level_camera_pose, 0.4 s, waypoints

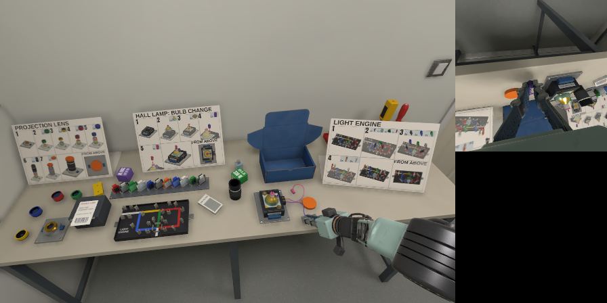R 268 854 518, -29 74 60, -93 -6 -37, 11. Base. Camera 896, -4 68 73, 100 5 0
R567714379471574560407494463011 B500500500

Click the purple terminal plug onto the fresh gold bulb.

R562708384462574555409458494000
